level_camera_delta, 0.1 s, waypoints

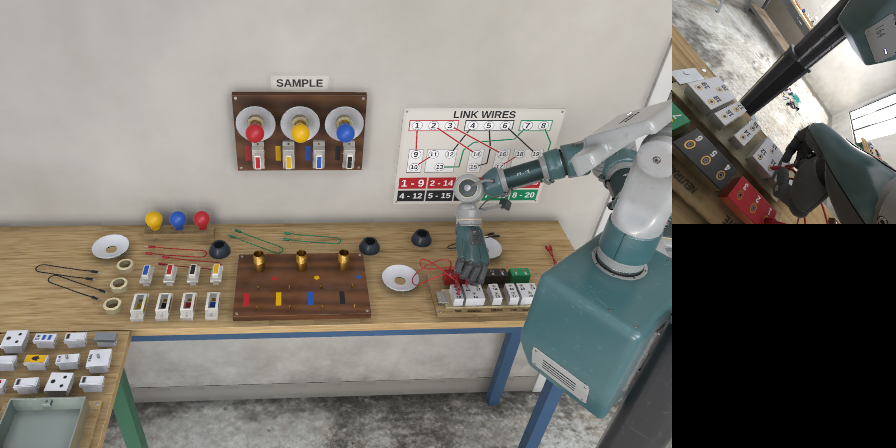R 353 998 1039, -16 98 -8, 23 -4 -97, 1, tips 17 35 106, 18 59 109, 6 45 71, -10 41 64, -22 40 58. Base. Camera 1916, 2 63 78, 100 -3 0

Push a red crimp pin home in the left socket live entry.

R502500500504499481501t500500500i500500499m500500501r500500501l500500500 B500500500
